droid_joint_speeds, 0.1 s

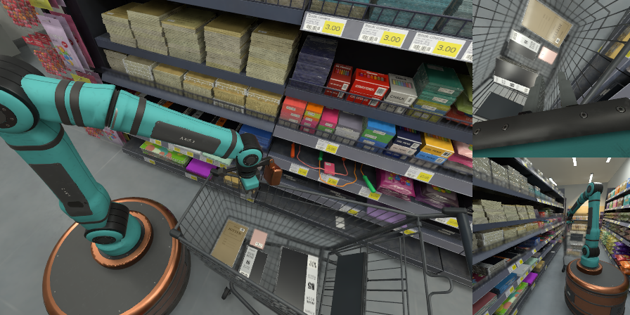R joints 51 0 120 -6 58 -7, 396 -444 781, -4 -10 -99, 66 75 -10, 22. Base. Camera -10 -597 1497, 57 29 -76, 50 -87 4

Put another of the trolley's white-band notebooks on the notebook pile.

[0.25, 0.38, -0.31, 0.06, 0.07, 0.23, 0.80, 0.000, 0.000, 0.00]
